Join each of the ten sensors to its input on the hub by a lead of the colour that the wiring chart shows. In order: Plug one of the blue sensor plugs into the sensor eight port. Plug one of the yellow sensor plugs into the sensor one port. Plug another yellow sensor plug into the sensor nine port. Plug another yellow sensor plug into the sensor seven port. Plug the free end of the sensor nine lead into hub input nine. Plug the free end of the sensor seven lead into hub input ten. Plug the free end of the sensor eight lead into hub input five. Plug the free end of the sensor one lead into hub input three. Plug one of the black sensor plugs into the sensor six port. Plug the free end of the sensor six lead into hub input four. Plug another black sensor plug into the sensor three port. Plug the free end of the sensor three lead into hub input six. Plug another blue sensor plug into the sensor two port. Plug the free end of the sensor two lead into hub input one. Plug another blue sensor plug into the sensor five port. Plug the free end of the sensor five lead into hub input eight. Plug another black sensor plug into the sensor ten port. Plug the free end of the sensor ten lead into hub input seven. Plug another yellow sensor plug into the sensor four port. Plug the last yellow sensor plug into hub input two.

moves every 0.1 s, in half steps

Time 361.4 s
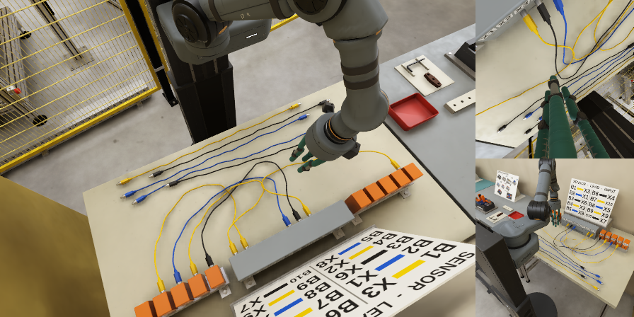C563 R545674335476597509422487439030e534554346

R528502561502462502500
R528500561500464500500e526496554
R528500561500464500500
R526502562502462500500
R528502561502462500500
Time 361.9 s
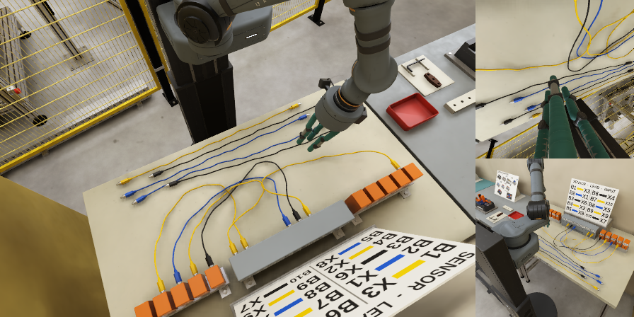C563 R553674351474597500449487415030e543552361

R528502559500462500500
R527500557500462500500
R524500552500464500500
R520500543502470500500
R516500533502476500500
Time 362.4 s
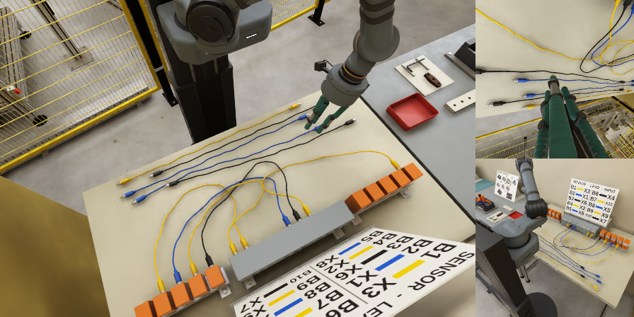C563 R559674366475597492480487403030e549551375

R508500517
R501500506500496500500
hold
hold
hold
